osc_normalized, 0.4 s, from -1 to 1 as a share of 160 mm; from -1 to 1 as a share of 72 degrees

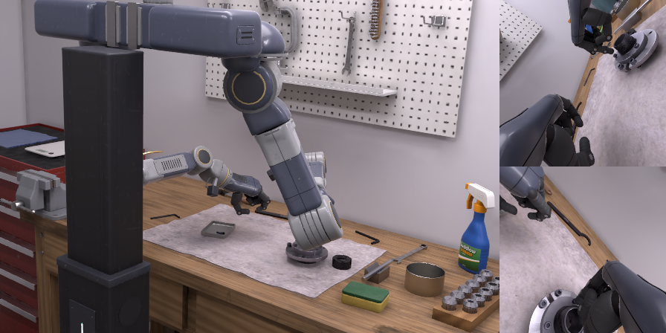R 478 -128 74, 0 -1 -100, 94 33 0, 0, tips 21 44 80, 17 48 125, 6 44 74, -10 40 66, -22 39 60. L 494 71 72, 42 1 -91, -61 74 -27, 8, tips 17 -30 106, 18 -64 108, 7 -43 74, -10 -40 66, -21 -39 60. Base. Camera -932 -956 677, 78 57 -26, 60 -80 4

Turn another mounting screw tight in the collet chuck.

[0.017, -0.020, -0.007, 0.002, 0.006, 0.558, 1.00, 0.000, 0.000, 0.000, 0.000, 0.000, 0.000, 0.000, 0.000, 0.000, 0.000, 0.000, 0.000, 0.000, 0.000, 0.000, 0.000, -0.004, 0.000, 0.000, 0.000, 0.000, 0.82, 0.000, 0.000, 0.000, 0.000, 0.000, 0.000, 0.000, 0.000, 0.000, 0.000, 0.000, 0.000, 0.000, 0.000, 0.000, 0.000, 0.000, 0.000]
